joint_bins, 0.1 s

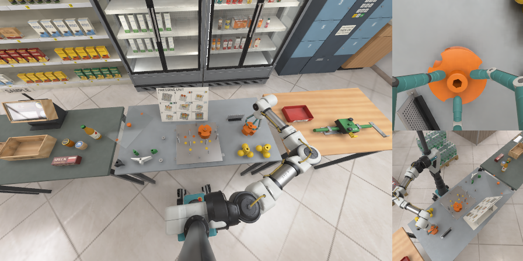R joints 95 69 -96 88 91 -87 -108, 563 -536 87, 0 1 -100, -59 81 1, 46, tips 0 -29 200, 26 15 200, -26 15 200. Torso joints 366. Base. Camera 67 -20 1014, 48 -6 -87, -12 -99 -1

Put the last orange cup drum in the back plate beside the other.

128 128 128 128 128 128 128 53 128 129 128 127 127 128 128 128 128 128 128 128 128
